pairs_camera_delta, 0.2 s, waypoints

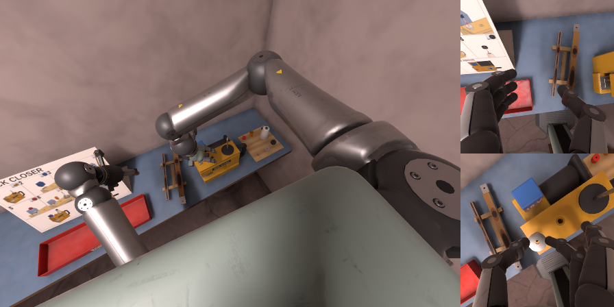R -149 15 713, 0 20 98, 100 -1 0, 24, tips 0 -22 144, 23 78 145, 0 20 146, -23 78 145. L -434 94 632, -13 15 98, 94 -28 17, 68, tips 0 44 145, 23 -42 147, 0 -42 147, -23 -42 147. Base. Camera 842, 0 -52 -85

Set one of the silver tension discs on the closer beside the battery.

R: position x=-1 y=+1 z=+1 rotation rx=+0.0 ry=-0.6 rz=+0.0 grip=-14 thumb thumb_x=+0 thumb_y=+9 thumb_z=-3 index index_x=+0 index_y=+0 index_z=+0 middle middle_x=+0 middle_y=-15 middle_z=-6 ring ring_x=+0 ring_y=+1 ring_z=+0 | L: position x=-1 y=+0 z=+0 rotation rx=-0.5 ry=-0.7 rz=+0.1 grip=+1 thumb thumb_x=+0 thumb_y=+1 thumb_z=+0 index index_x=+0 index_y=+0 index_z=+0 middle middle_x=+0 middle_y=+0 middle_z=+0 ring ring_x=+0 ring_y=+0 ring_z=+0 | base forward=+0 left=-1 turn_left=+0.0
